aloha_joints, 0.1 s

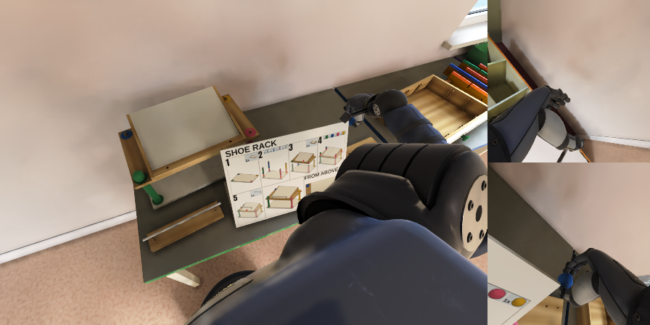R joints -43 42 50 101 37 -51 5, 278 -701 206, -6 -29 -96, 87 -48 9, 25, tips 15 26 124, 24 66 125, 6 65 125, -10 43 56, -22 42 51. L joints 61 107 -106 122 -50 -43 139, 421 520 308, 62 17 -77, -74 -20 -64, 78, tips 15 -1 124, 21 -93 126, 4 -93 125, -12 -94 122, -28 -95 107. Torso joints 826. Base. Head -40 56. Camera 104 -46 764, 42 -36 -83, -64 -77 0
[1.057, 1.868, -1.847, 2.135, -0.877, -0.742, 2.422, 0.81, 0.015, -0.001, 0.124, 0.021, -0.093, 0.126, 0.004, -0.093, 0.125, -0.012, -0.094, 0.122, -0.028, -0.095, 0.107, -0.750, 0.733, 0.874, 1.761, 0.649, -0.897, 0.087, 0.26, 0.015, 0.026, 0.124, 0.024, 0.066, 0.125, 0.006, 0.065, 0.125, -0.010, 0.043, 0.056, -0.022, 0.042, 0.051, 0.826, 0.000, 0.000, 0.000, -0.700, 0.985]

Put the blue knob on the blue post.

[1.057, 1.868, -1.847, 2.135, -0.877, -0.742, 2.422, 0.80, 0.015, -0.001, 0.124, 0.021, -0.093, 0.126, 0.004, -0.093, 0.125, -0.012, -0.093, 0.121, -0.028, -0.095, 0.107, -0.665, 0.803, 0.788, 1.786, 0.631, -0.952, 0.134, 0.11, 0.016, 0.039, 0.121, 0.023, 0.061, 0.124, 0.006, 0.060, 0.123, -0.010, 0.042, 0.056, -0.021, 0.041, 0.051, 0.826, 0.000, 0.000, 0.000, -0.699, 0.985]
